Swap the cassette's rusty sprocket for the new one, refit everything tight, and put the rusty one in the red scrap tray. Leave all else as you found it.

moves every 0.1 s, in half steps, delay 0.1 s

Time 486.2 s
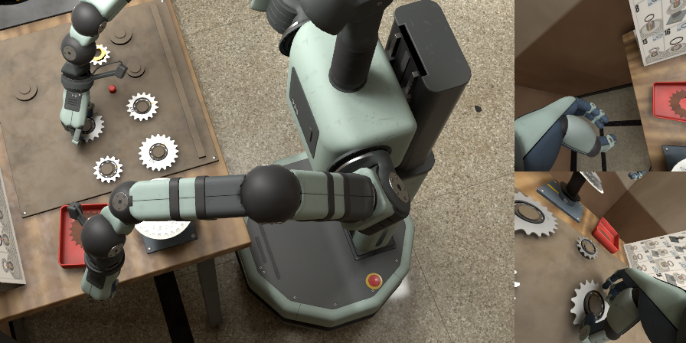C568 R414896435500600500474500403031t513510591i513569591m505536562r492534555e462824506 L441851341521592533549461578021t515476605i520442606m505443606r492466556e512777352

Lt538457472i502444478m499443491r495457545
Lt516451463i501457478m498446482r493421526
Lt493459468i500479486r493420498
Lt490477482i500494494m499485489r499458488
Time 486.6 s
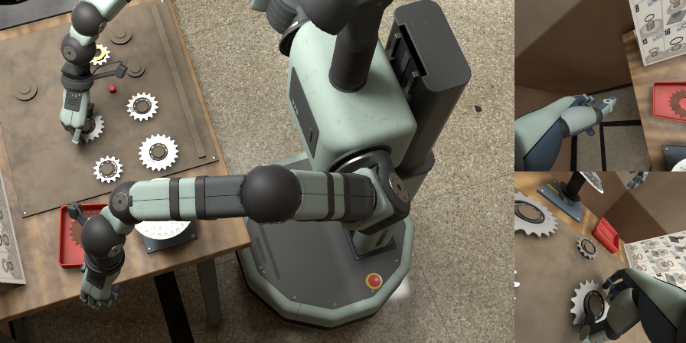C568 R414896435500600500474500403031t513510591i513569591m505536562r492534555e462824506 L441851341521592533549461578035t559437581i523388590m505391601r486430602e512777352

Li500498497m500494495r501489493
Lt498503505i501503502m500522512r502509506
Lt493510512i502512510m500569509r504548512
Lt486516515i502520514m501588476r506578486
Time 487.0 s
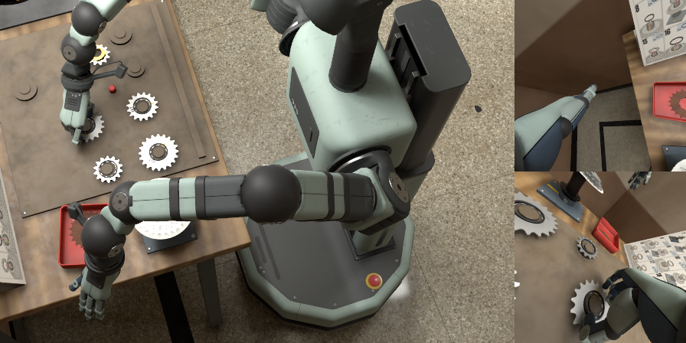C568 R414896435500600500474500403031t513510591i513569591m505536562r492534555e462824506 L441851341521592533549461578017t548416566i523385588m504388599r486391593e512777352

Lt482516511i502515510m501565453r505569458
Lt485511505i501509505r503536450
Lt491505502r501507469
Lt497502500i500501500m500500494
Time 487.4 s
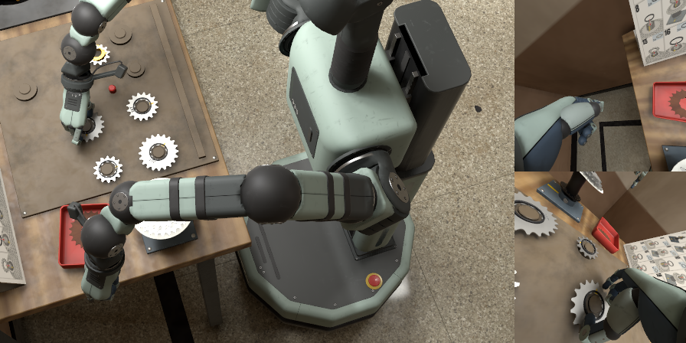C568 R414896435500600500474500403031t513510591i513569591m505536562r492534555e462824506 L441851341521592533549461578000t531431579i525405602m505467562r492469561e512777352

Lt500502500i500501500m500499495r500499496
R502492500 L510502500499508506500i500499499
R504482501e500504502 L520506501498520514500i500498499r500500499
R514470498500498500500e503498504 L533508503497532521500t499501500i500498498
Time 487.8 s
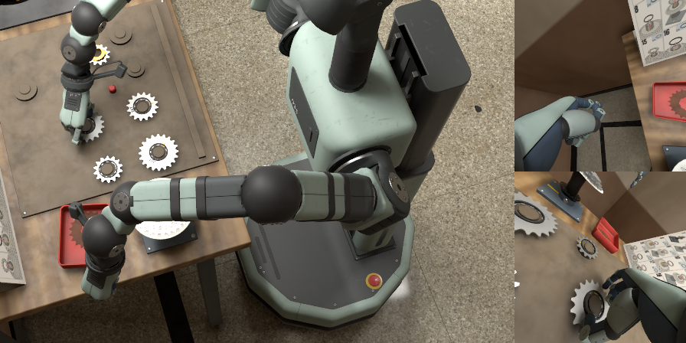C568 R414895435500600500474500403031t513510591i513569591m505536562r492534555e463824507 L441851341520593531553463576000t528434579i524410604m505466554r491468549e516774349

R527464492500496500500 L543510505496542527500i500498498
R547462478500492502500 L548512506495550531500i500498498e573488436
R568464467500488502500 L548512506495552533500i500497498
R579466463500488500500 L548514506496552535500
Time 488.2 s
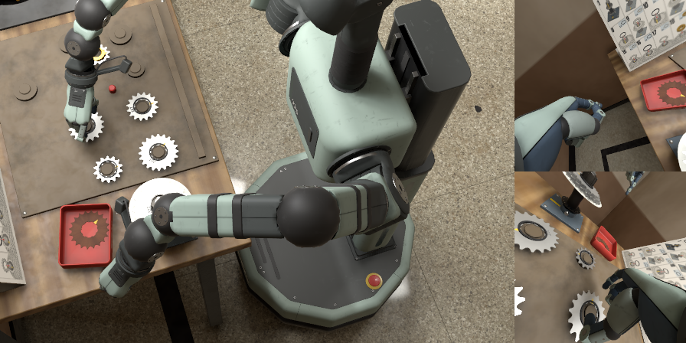C568 R422888432500600500478500402031t513510591i513569591m505536562r492534555e465821509 L450854343509597523582480554000t527435579i524411604m505466554r492469549e532771336

R579468463500488498500 L548514506496550535500i501497498
R568474469500488498500 L548514506495550533500i501497498
R555480475500490500500 L547516504495552533500i501497498
R536486484500494500500 L547518504495552533500i500497498
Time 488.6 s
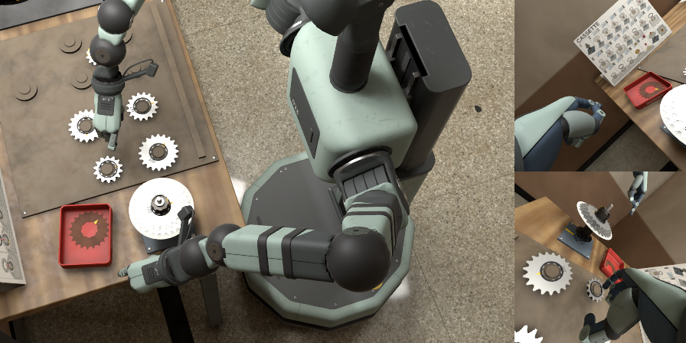C568 R437882424500600500487500401031t513510591i513569591m505536562r492534555e465818509 L459857344491598519598505518000t527435579i524411604m505466554r492469549e549777320

L547516504493552532500i500497498
L539512504494542527500i500496498
R500498500 L527508504497528519500
L519506505498522512500
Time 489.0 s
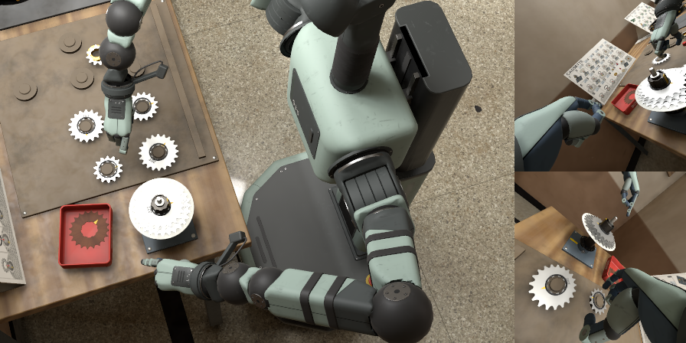C568 R440880423500600500489500401031t513510591i513569591m505536562r492534555e465817509 L468861345476595521595527485000t527435579i524411604m505466554r492469549e562790307

L517506505498520511500i501497498
L517506503498518511500i501497498e529560469
L521506503498518512500i501497498e541622453
L526506500497526517500i500497498e549672454
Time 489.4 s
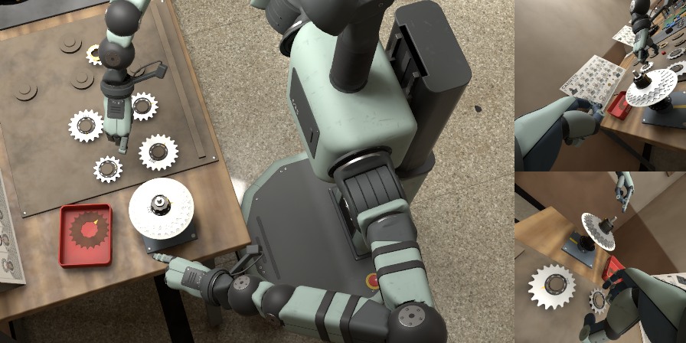C568 R440880423500600500489500401031t513510591i513569591m505536562r492534555e465817509 L471862346471593523589535470000t527435579i524411604m505466554r492469549e570807300

L533508501495534521500i500497498
L533510501497532521500i500497498e532644497
L527508504499526516500i501496498e519590507
R501500504 L519506503498516511500e511540506
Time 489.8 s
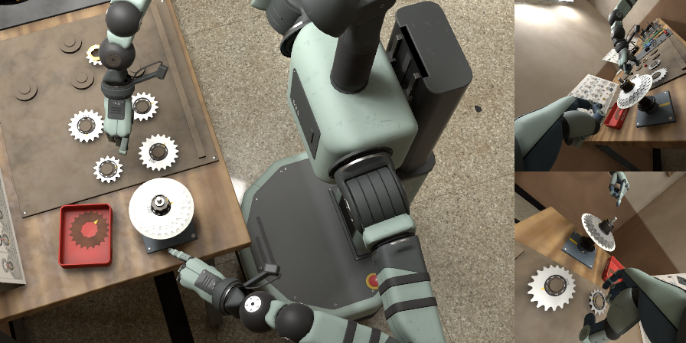C568 R440880422500600500489500401031t513510591i513569591m505536562r492534555e465817509 L476864346464589527575545452000t527435579i524411604m505466554r492469549e576835297

hold
hold
Li500497498
Li500497498
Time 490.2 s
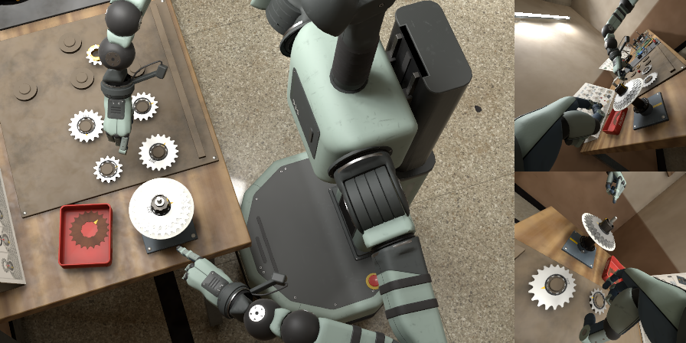C568 R440880423500600500489500401031t513510591i513569591m505536562r492534555e465817509 L478865346462588529570548447000t527435579i524411604m505466554r492469549e578840298

Li500497498
Li500497498
L501498504i500497498
R501498504 Li501497498
Li501496498
hold
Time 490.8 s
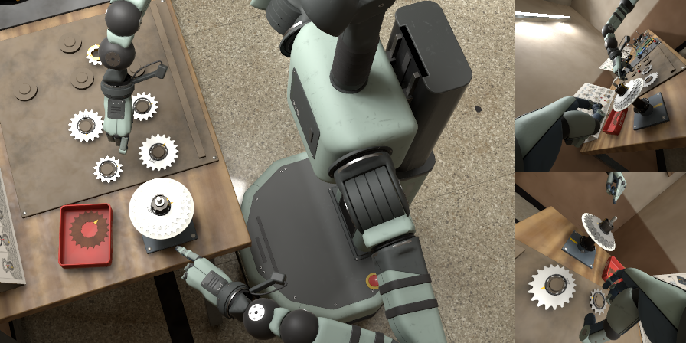C568 R440880423500600500489500401031t513510591i513569591m505536562r492534555e465817509 L478864346462588529570548447000t527435579i524411604m505466554r492469549e578840298

hold
L502498502500502500500i500497498 B498500500
Li500497498 B489500500
Li500497498 B475499501
L511496504i501497498 B464499501
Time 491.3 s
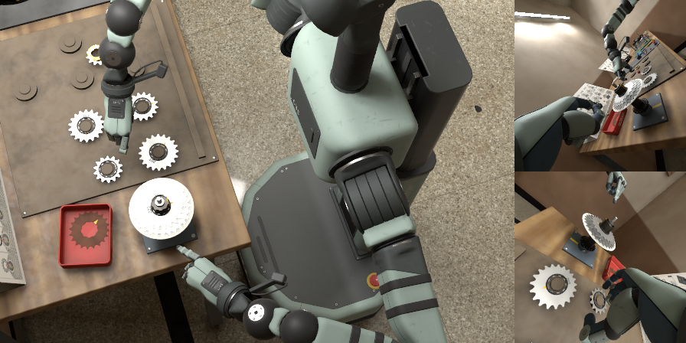C568 R442881423501600500489500401031t513510591i513569591m505536562r492534555e470817511 L479865347463588530570547446000t527435579i524411604m505466554r492469549e583839300

Li501497498 B462499501
Li501497498 B472499500
R493504497 Li500496498 B488499500
hold
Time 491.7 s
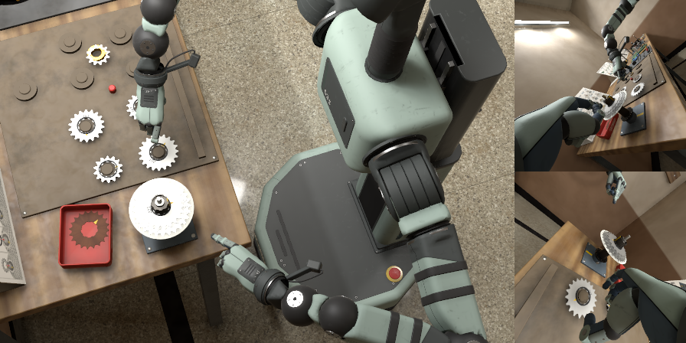C568 R458879429499600499489499401031t513510591i513569591m505536562r492534555e481817515 L496863353461587529569548446000t527435579i524411604m505466554r492469549e594839304

hold
hold
hold
Li501497498
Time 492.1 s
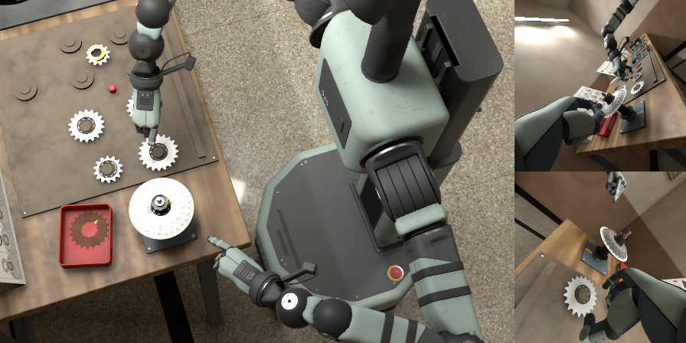C568 R454881428501600500489500401031t513510591i513569591m505536562r492534555e480817514 L492865352463588530570547446000t527435579i524411604m505466554r492469549e594839303

Li501497498
Li501497498
Li500497498
Li500497498
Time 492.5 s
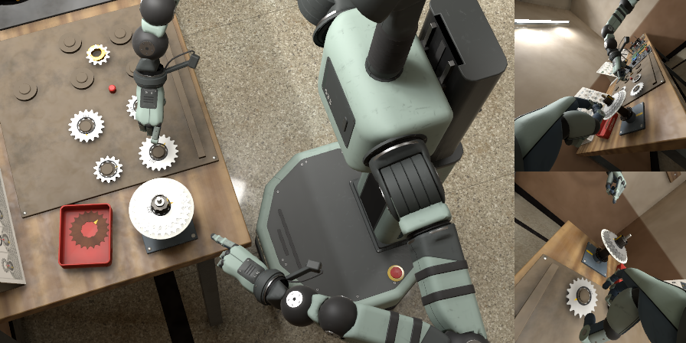C568 R455880428500600500489500401031t513510591i513569591m505536562r492534555e481817515 L493865352462588529570548446000t527435579i524411604m505466554r492469549e594839304

Li500497498
Rt500496504i500506503m499501505r500500502 Li500497498
Rt501485509i500520505m498513523r499502515 Li501496498
Rt501474507i503530502m498543534r497525538
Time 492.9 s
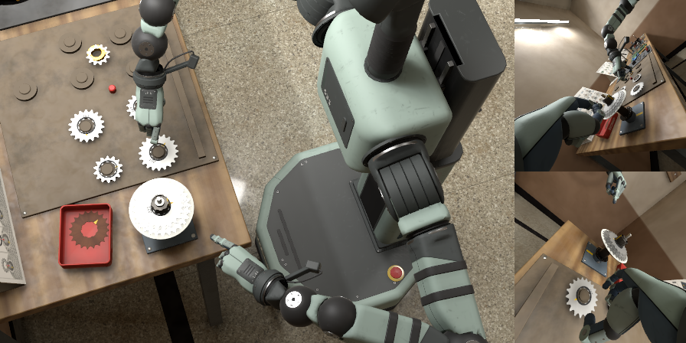C568 R456880428500600500489500401032t513509592i513571592m505536563r492534556e481817515 L494864352462588529570548446000t527435579i524411604m505466554r492469549e594839304

Rt500467497i505533495m499562525r496556538
Rt499473490m500558508r497568519 Li500497498
Rm500535495r501551499 Li500497498
Rm500518493r502529490 Li500497498
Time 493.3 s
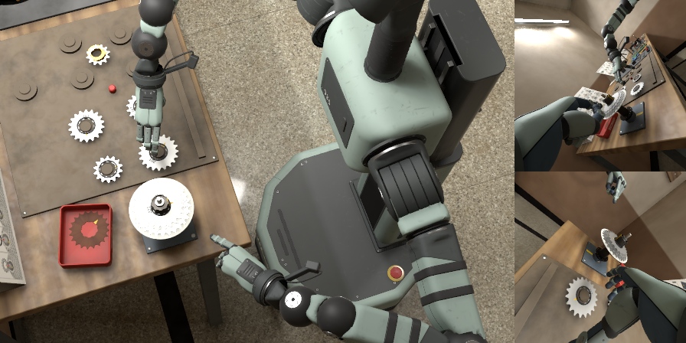C568 R455880428500600500489500401081t513472593i517608590m503599596r488591597e481817515 L493865352462588529570548446000t527435579i524411604m505466554r492469549e594839304

Rr501513493 Li500497498
R502502498500500498500t500502502i500499502m500500502r500500501 Li501497498
R502514486499500492500t500506505i500495505m500493506r500493506 Li501497498
R502526473495500485500t500509507i500491507m500489508r500489509 Li501496498
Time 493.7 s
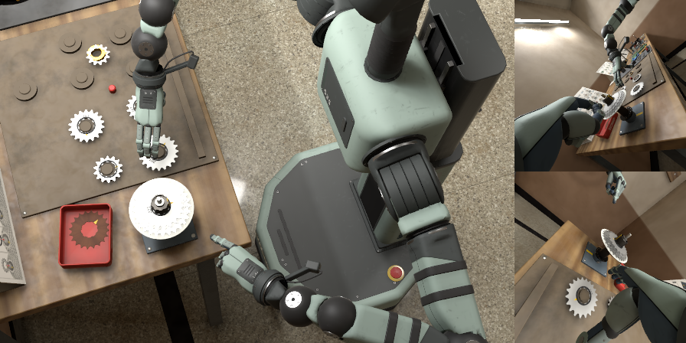C568 R456881427501600500489500401081t513470591i518609591m503608593r490607591e480818513 L493864352462588529570548446000t527435579i524411604m505466554r492469549e594839304

R499528470495500483500t500511508i500489508m500489508r500491507
R500522474498500486500i500494504m500495503r500495503
R502512488i500495503m500496503r500497502
Rt500501501i500499501m500499501 Li500497498
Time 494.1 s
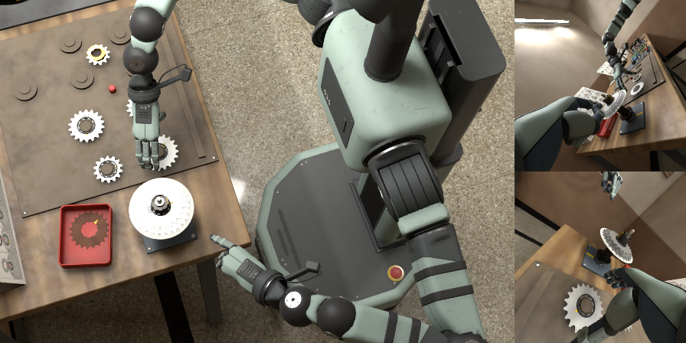C568 R456886421513599498489499401081t513481599i517599598m503598601r490597598e476820508 L493865352462588529570548446000t527435579i524411604m505466554r492469549e594839304

R502498502498500500500t500497497i500496502m500497501 Li500497498
Rt500495497i500499501m500499501 Li500497498
R500500502t499500500i500498502 Li500497498
Rt500503502i500501500m500501500 Li500497498
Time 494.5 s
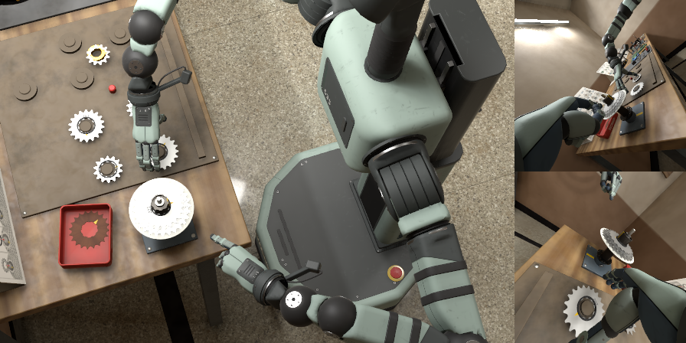C568 R456886421513599497489498401081t513479597i517596600m503596602r490596599e476821508 L493864352462588529569548446000t527435579i524411604m505466554r492469549e594839304

Rt500506502i500497501m500498500 Li501497498
Rt500501500i500498500m500499500 Li501496498
Rt500501500i500499500m500501500
Rm500501500
Li500497498
Li500497498
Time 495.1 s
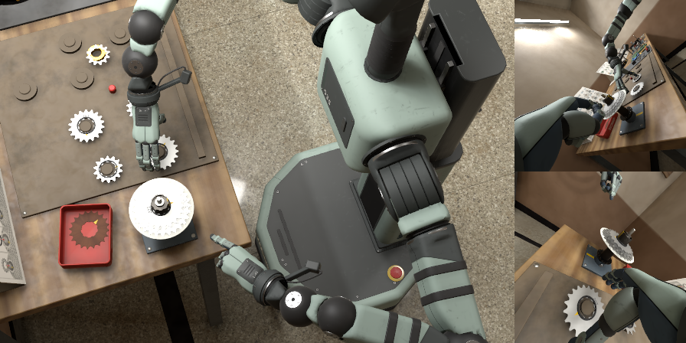C568 R456887421513599497489498401081t513484600i517595601m503596602r490596599e476821508 L493865352462588529570548446000t527435579i524411604m505466554r492469549e594839304

Li500497498
Li500497498
R502506502 Li501497498
R502518502 Li501497498
R502526502 Li501496498
R502530502
R502524502
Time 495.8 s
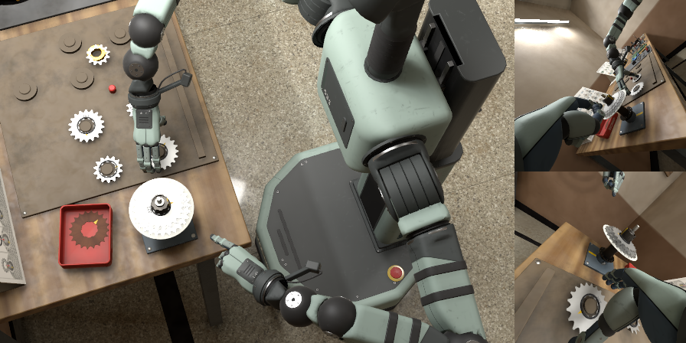C568 R456891421513599497489498401081t513484600i517595601m503596602r490596599e476823507 L493865352462588529570548446000t527435579i524411604m505466554r492469549e594839304

R502520502 Li500497498
R502514502 Li500497498
R502510502 Li500497498
R502508502 Li500497498
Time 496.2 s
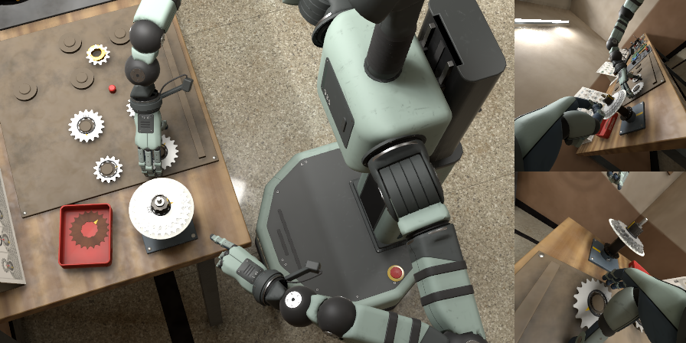C568 R456895421513599497489498401081t513484600i517595601m503596602r490596599e475824507 L493864352462588529570548446000t527435579i524411604m505466554r492469549e594839304

Li501497498
Li501497498
Li501496498
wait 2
R500502502 Li500497498
Li500497498
Li500497498
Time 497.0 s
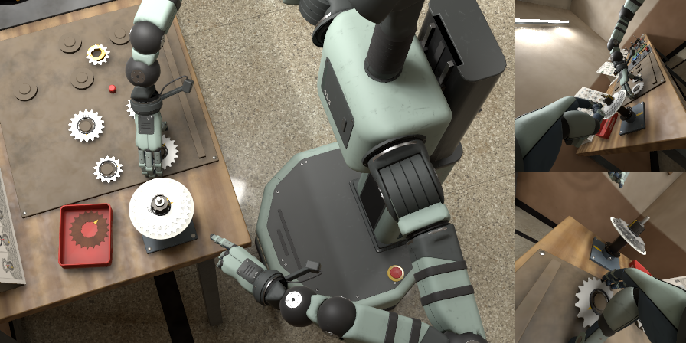C568 R456896421513599497489498401081t513484600i517595601m504596602r490596599e475825507 L493864352462588529570548446000t527435579i524411604m505466554r492469549e594839304

Li500497498
Li500497498
Li501497498
R502498500 Li501496498
R502494500
hold
R500496502 Li500497498
Li500497498
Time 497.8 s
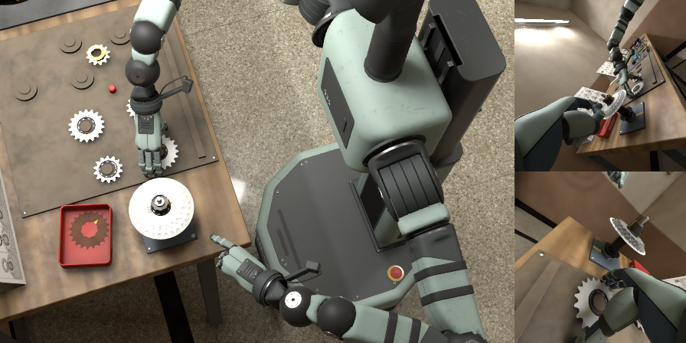C568 R456896421513599497489498401081t513484600i517595601m503596602r490596599e475824507 L493865352462588529570548446000t527435579i524411604m505466554r492469549e594839304

Li500497498
Rt500499500i500501499r500498501 Li501497498
Rt500503502i500498502m500496502r500494503 Li501497498
Rt500504503i500497502m500495503r500493503 Li501497498
Ri500496503m500495503r500494502 Li500496498
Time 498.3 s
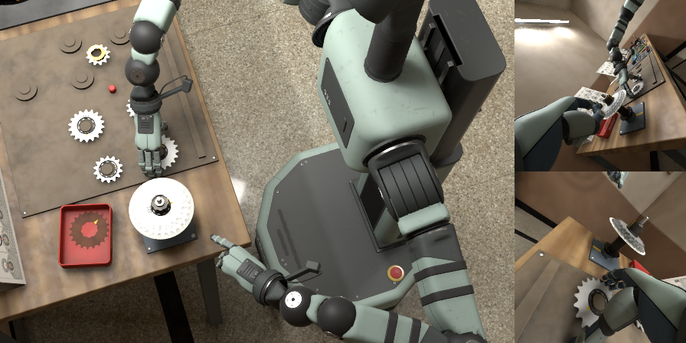C568 R456896421513599497489498401081t513485601i517594602m503593604r490591602e475824507 L493864352462588529570548446000t527435579i524411604m505466554r492469549e594839304

Rt500505503i500494503m500495502r500494501
Rt500506503i500494503m500494501r500495500
R502500502t500506502i500494502m500494500r500495500
Ri500496501m500495500r500496500
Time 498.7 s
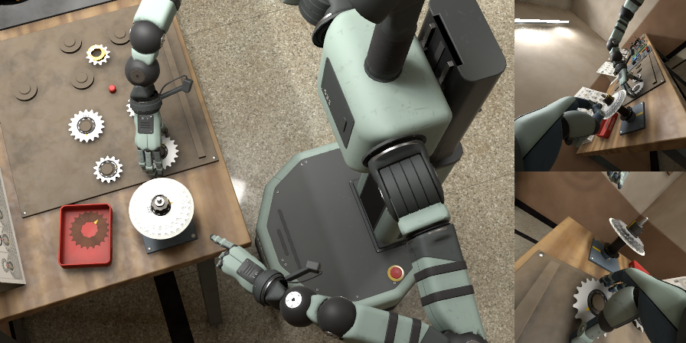C568 R456895421513599497489498401081t513490603i517588605m503589605r490585602e475824507 L493864352462588529570548446000t527435579i524411604m505466554r492469549e594839304

Rt500505501i500496501m500494501r500495500
Rt500499500i500499501m500494501r499500500 Li501497498
Rr500501500 Li501497498
Li501497498
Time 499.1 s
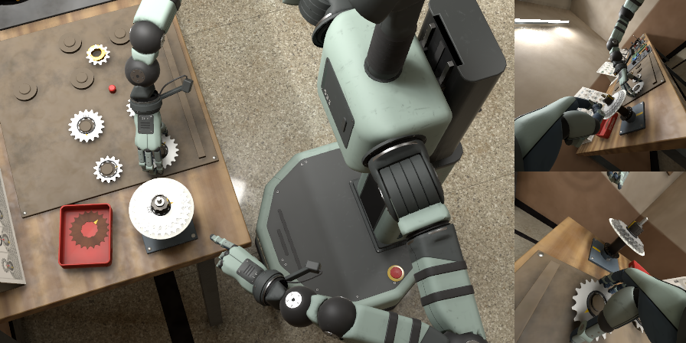C568 R456895421513599497489498401081t513491604i517586605m504586605r489583602e475824507 L493865352462588529570548446000t527435579i524411604m505466554r492469549e594839304

Rt500507502i500499500m500499500r500499500 Li500497498
Rt500511502i500499500r500499500 Li500497498
Li500497498
Rt500508502m500498501r500499500 Li500496498
Ri500498501
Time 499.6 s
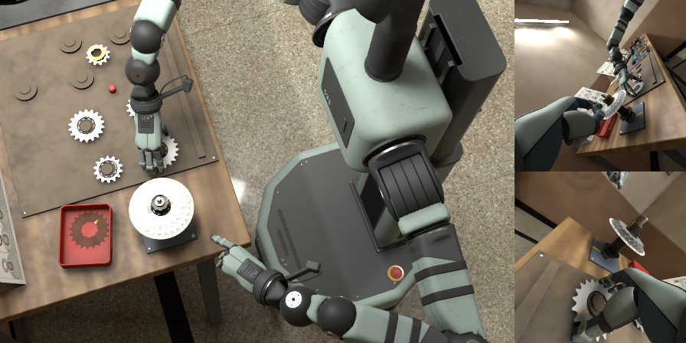C568 R456895421513599497489498401080t513493604i518585606m503586605r489583602e476824507 L494864352462588529570548446000t527435579i524411604m505466554r492469549e594839304

Rt499507502
Ri500499500m500498500 Li501497498
Li501497498
Li501497498
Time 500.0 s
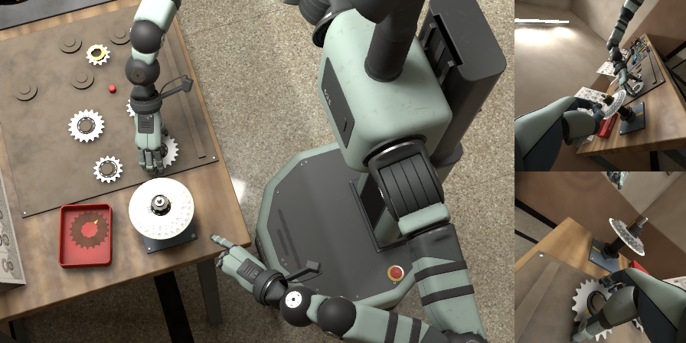C568 R456895421513599497489498401080t513493604i518585605m504586605r489583602e476824507 L493864352462588529570548446000t527435579i524411604m505466554r492469549e594839304

Ri499497501 Li500497498
Rt500503501i500499501m500499501r500499500 Li500497498
Rt500499500i500499500m500500501r500500501 Li500497498
Ri501500500m500501500r500501500 Li501496498
Ri500502500
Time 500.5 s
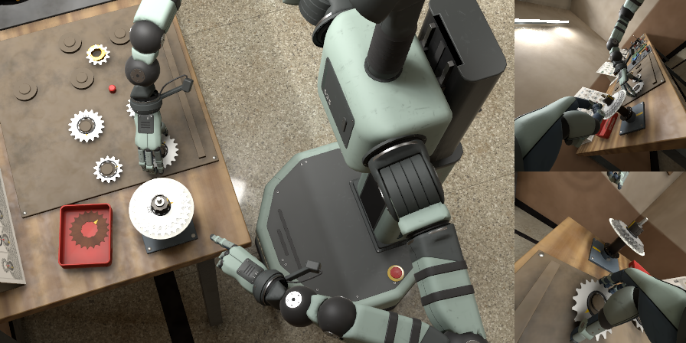C568 R456895421513599497489498401081t513492604i518585606m504586606r489584602e475824507 L493864352462588529570548446000t527435579i523411604m505466554r492469549e594839304

Rt500499500m500502500r500502500
Ri500503499m500503500r500502500
Rt500496498i500504498m500506499r500504500 Li500497498
Rt500497499m500507499 Li500497498
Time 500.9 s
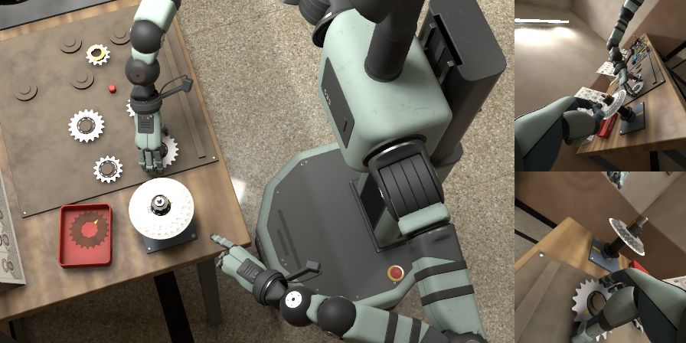C568 R456895421513599497489498401081t513490604i518588605m504587605r489586602e476824507 L493864352462588529570548446000t527435579i524411604m505466554r492469549e594839304

Rt500498499 Li500497498
Rm500504499 Li500497498
Ri500501500 Li501497498
Rm500501499 Li501497498
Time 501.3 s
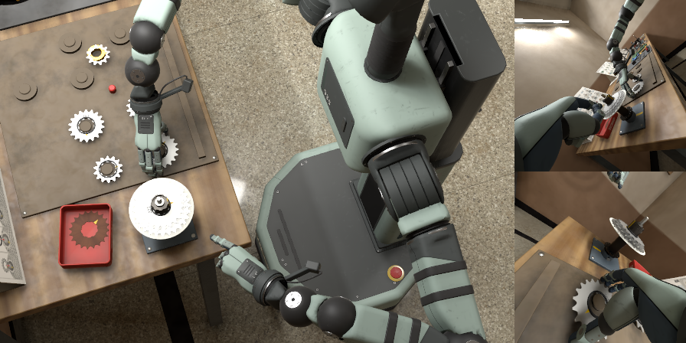C568 R456896421513599497489498401081t513488603i518590603m504594604r489588602e475824507 L493865352462588529570548446000t527435579i524411604m505466554r492469549e594839304

Ri500501500m500498500r500504499 Li501497498
Li500496498
Rt500499500m500498501
R501498504
R501498506
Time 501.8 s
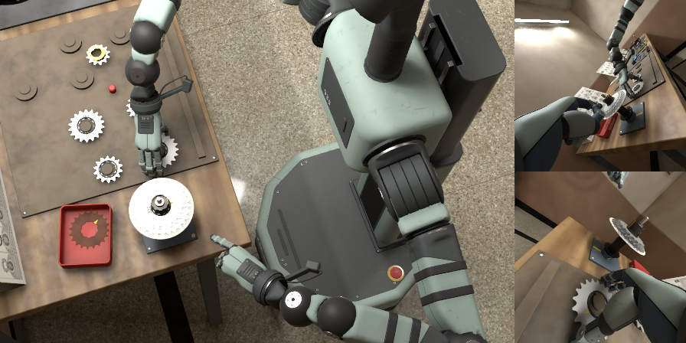C568 R456895421513599497489498401081t513487602i518592603m504592604r489592601e475824507 L493864352462588529570548446000t527435579i523411604m505466554r492469549e594839304

R503498506 Li501497498
R503498504 Li501497498
Li501497498
Li500497498
Rt500501500i500499500m500499500r500499500 Li500497498
Rt500505502i500496502m500495501r500496501 Li500497498
Rt500505502i500495502m500494501r500495501 Li501496498
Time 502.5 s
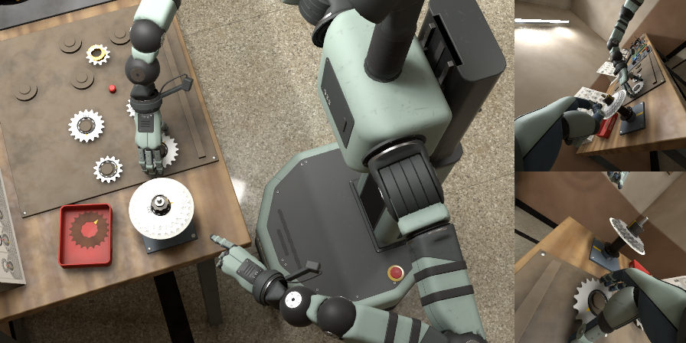C568 R456895422513599497489498401081t513489603i518590604m504591604r489591601e476824507 L493864352462588529570548446000t527435579i524411604m505466554r492469549e594839304

hold
Rt500503501i500497501m500496500r500495500
Rt500504500i500499500m500499500r500495500 Li500497498
Rt500506500r500495500 Li500497498
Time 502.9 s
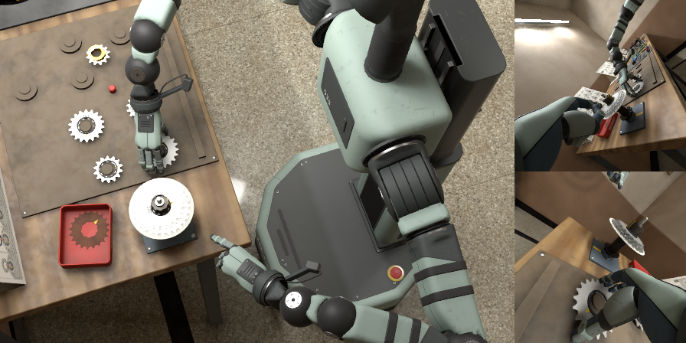C568 R456895421513599497489498401081t513493604i518587605m504588605r489585602e476824507 L493865352462588529570548446000t527435579i524411604m505466554r492469549e594839304

Rt499502500i499498500m500498500r500499500 Li500497498
Rt499505502i499495502m500496501r501499500 Li500497498
Rr501498500 Li501497498
Rt500507502i500494502m500494501 Li501497498
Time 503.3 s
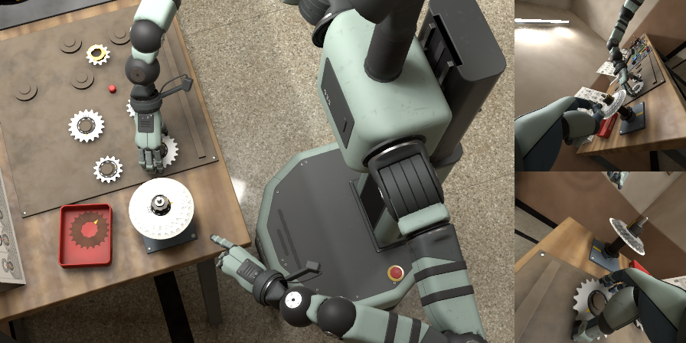C568 R456895421513599497489498401080t513494605i518586605m504587605r489584602e476824507 L493865352462588529570548446000t527435579i524411604m505466554r492469549e594839304

Rt500507501m500495500 Li501496498
Ri500495501
Rr500497501
Li500497498
Li500497498
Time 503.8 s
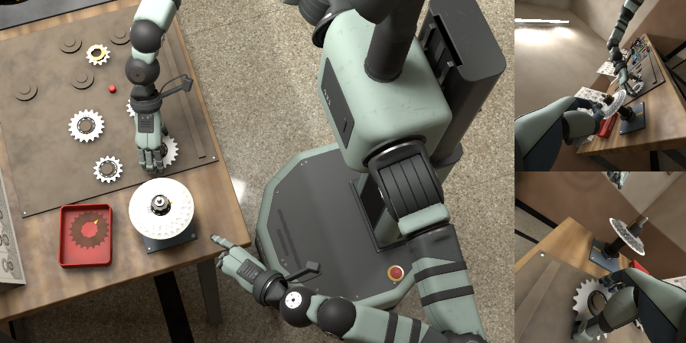C568 R456895421513599497489498401079t513495604i518585605m504587605r489584602e476824507 L493865352462588530570548446000t527435579i524411604m505466554r492469549e594839304

R501498504 Li500497498
R501496504r500499500 Li500497498
R501494504 Li500497498
Li501497498
Li501496498
hold
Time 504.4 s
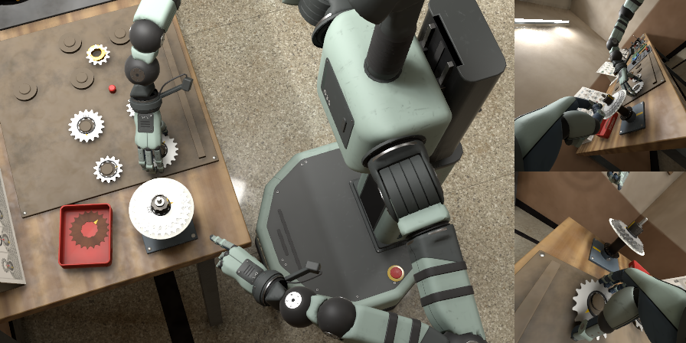C568 R456895421513599497489498401079t513495605i518585605m503587605r489584602e476824507 L493865352462588530570548446000t527435579i524411604m505466554r492469549e594839304

hold
Li500497498
R500498502 Li500497498
Li500497498
Li500497498
Li501497498
R502498502 Li501497498
Li501496498
R500498500
hold
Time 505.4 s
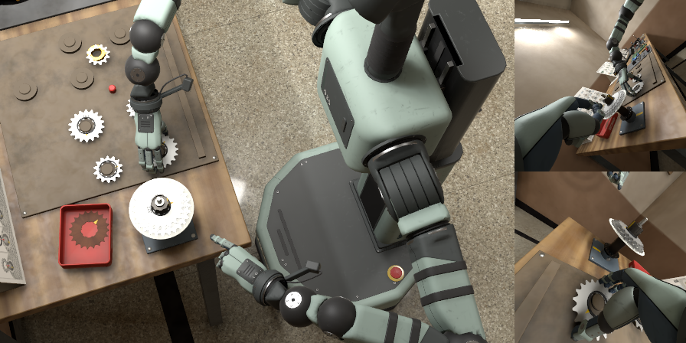C568 R456895421513599497489498401078t513495604i518585605m503587605r489584602e476824507 L493865352462588529570548446000t527435579i524411604m505466554r492469549e594839304

R502498500 Li500497498
Li500497498
Li500497498
Li500497498
Li501497498
Li501497498
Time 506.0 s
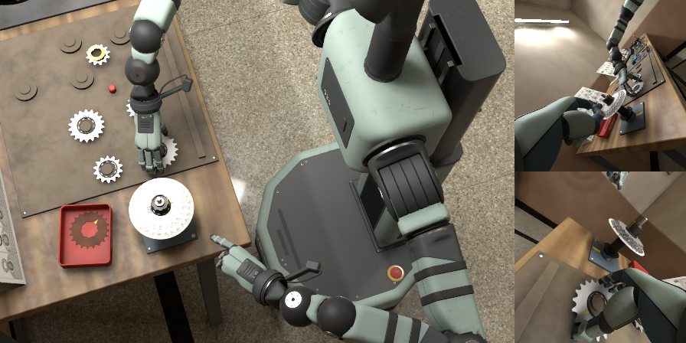C568 R456895421513599497489498401078t513494604i518585605m503586605r489584602e476824507 L493865352462588529570548446000t527435579i524411604m505466554r492469549e594839304

R500496502 Li501496498
Rt499507501i499497500r501498501
R502496502
hold
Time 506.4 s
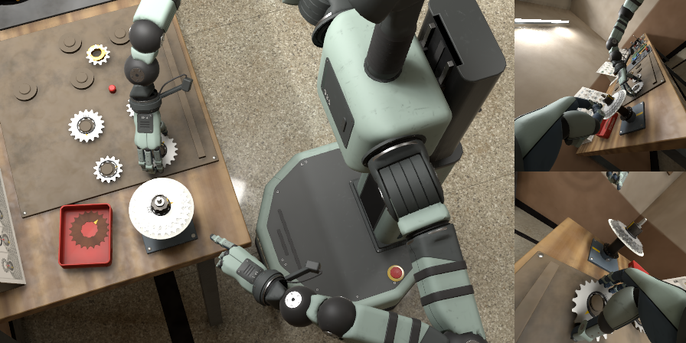C568 R456894421513599497489498401078t513494604i518584605m503586605r489584602e476824507 L493865352462588529570548446000t527435579i524411604m505466554r492469549e594839304

Rr500499500 Li500497498
Li500497498
R500500502 Li500497498
R500504502 Li500497498
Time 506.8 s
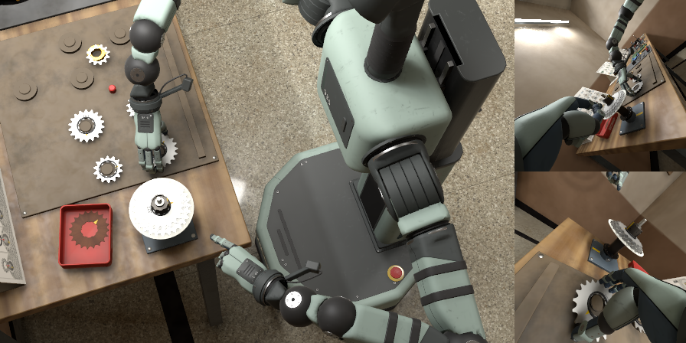C568 R456894421513599497489498401078t513494604i518584605m503586605r489584602e476824507 L493864352462588529570548446000t527435579i524411604m505466554r492469549e594839304

R502504502 Li500497498
R502502502 Li501497498
Li501496498
hold
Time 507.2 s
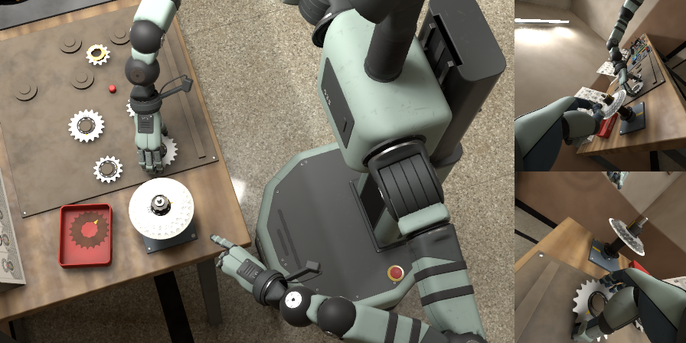C568 R456895421513599497489498401078t513495604i518585605m503585605r489584602e476824507 L493864352462588529570548446000t527435579i524411604m505466554r492469549e594839304

Ri500497501
Rt500503501i500499501m500499501 Li500497498
Rt500499500i500499500m500501500r500501500 Li500497498
Ri500501500 Li500497498
Rr500501500 Li501497498
Rt500499500i500501500m500501500r500501500 Li501497498
